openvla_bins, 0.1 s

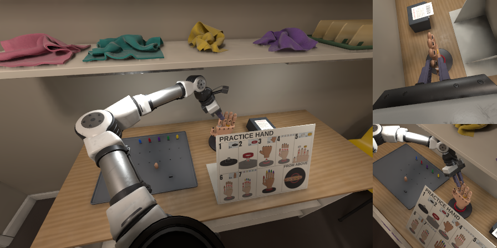R 171 -40 665, 60 53 60, 14 67 -73, 17. Base. Camera 630, 0 -74 -67

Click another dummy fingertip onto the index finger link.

128 129 129 128 128 128 0 128 128 128
